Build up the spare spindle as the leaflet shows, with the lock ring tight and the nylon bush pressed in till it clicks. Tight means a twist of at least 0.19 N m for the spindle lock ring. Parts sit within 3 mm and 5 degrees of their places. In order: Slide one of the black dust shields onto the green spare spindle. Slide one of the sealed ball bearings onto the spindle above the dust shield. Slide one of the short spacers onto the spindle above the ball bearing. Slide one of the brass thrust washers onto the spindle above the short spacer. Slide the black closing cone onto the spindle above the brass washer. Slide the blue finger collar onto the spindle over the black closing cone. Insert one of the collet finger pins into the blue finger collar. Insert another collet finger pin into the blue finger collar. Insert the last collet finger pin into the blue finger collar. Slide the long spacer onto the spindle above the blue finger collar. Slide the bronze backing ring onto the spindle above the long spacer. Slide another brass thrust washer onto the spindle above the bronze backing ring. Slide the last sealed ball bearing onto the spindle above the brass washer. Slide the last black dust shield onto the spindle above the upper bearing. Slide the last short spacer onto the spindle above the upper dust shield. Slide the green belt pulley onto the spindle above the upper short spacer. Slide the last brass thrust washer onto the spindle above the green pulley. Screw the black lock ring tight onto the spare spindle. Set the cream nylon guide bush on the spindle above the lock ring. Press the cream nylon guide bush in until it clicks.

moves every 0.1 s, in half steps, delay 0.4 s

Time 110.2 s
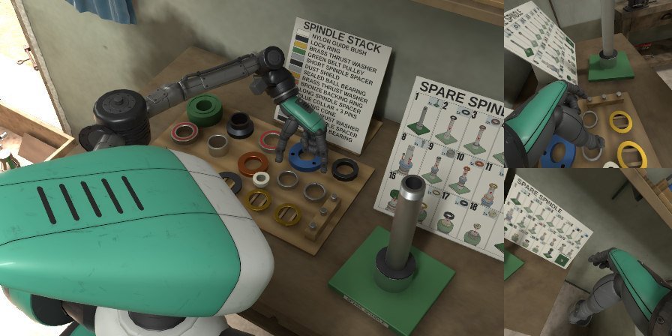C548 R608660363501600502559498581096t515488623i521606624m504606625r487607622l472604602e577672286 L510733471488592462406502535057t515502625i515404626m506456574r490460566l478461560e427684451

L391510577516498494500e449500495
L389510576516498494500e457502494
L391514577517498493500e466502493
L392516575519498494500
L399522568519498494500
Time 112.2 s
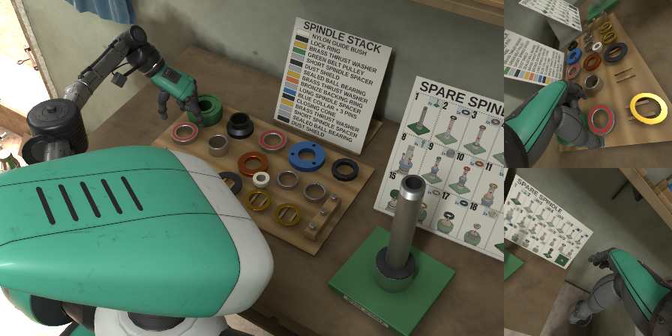C548 R608660363501600501559498581096t515488623i521606624m504606625r487607622l472604602e577672285 L447747515501600500405501532054t515500625i515406626m506456574r490460566l478461560e404689448

Lt500502500i500498500
hold
L500500500
hold
hold
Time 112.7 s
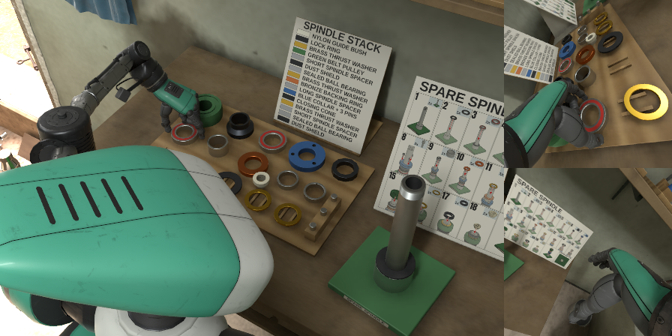C548 R608660363501600501559498581096t515488623i521606624m504606625r487607622l472604602e577672285 L447755515501600500405501532051t515498625i515408626m506457574r490460566l479461560e406692448

Lt500499500i500501500
Lt500493500i500506500
Lt500490500i500510500
Lt500490500i500510500
Lt500499500i500499500
Lt500494500i501505500m500500499r500500499l500500499
Lt500485499i501514499m500500497r500500497l500500497
Lt501479498i502520498l501500497
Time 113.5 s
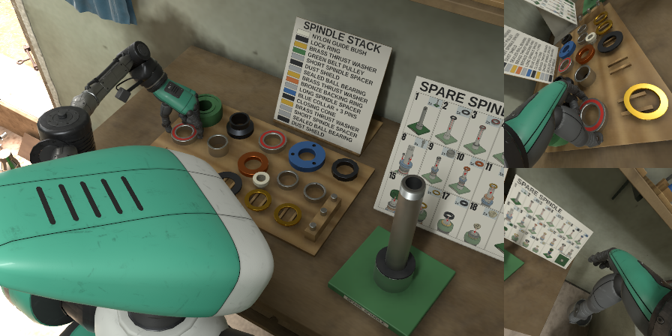C548 R608660363501600501559498581096t515488623i521606624m504606625r487607622l472604602e577672285 L447755515501600500405501532043t515493625i515414626m506457574r490460566l479461560e406692448

Lm500500497r500500497
Lt502477497i502522497m500500497r500500497l501499497
Lm500500497
Lm500500497r500500497
L501498498m500500497r500500497l500500498
L501488498
L502474497t501477497m500500497r500499498l500500498
